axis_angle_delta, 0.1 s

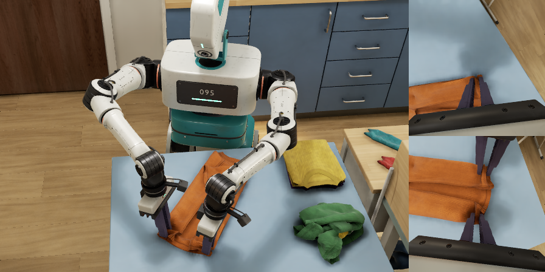R 571 -61 838, 4 14 -99, 96 -28 0, 14. L 610 72 838, -2 -10 -99, 96 -27 1, 15. Base. Camera 1490 167 2037, -75 -10 -66, -14 99 2

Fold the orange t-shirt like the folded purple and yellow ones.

right position: -0.2 0.0 -0.1; rotation: -0.36 0.81 -0.47 0.1; gripper: 0.7
left position: -0.3 0.1 -0.1; rotation: -0.04 0.99 -0.16 0.1; gripper: 0.8
